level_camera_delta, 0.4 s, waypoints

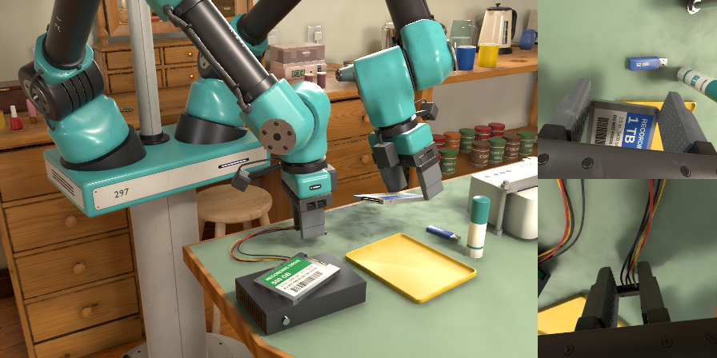R 58 388 769, 9 100 1, -26 1 96, 23. L 235 341 815, 33 94 -6, 52 -23 -82, 69. Camera 422, -1 37 93, 100 2 0

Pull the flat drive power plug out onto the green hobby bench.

R501518499502502502513 L502500498501500500488
